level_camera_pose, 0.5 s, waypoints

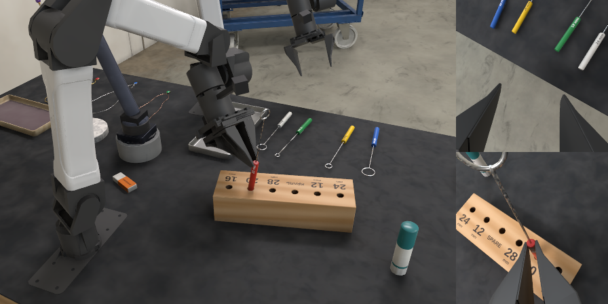R 28 430 615, 37 75 -55, -82 -1 -57, 10. L 209 445 1043, 26 84 -48, -93 35 13, 75. Camera 557, -2 56 83, 100 3 0
R507607404537575445418499443010 L552611511526584452407535513075

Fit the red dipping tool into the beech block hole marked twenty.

R506609406541567438418497442000
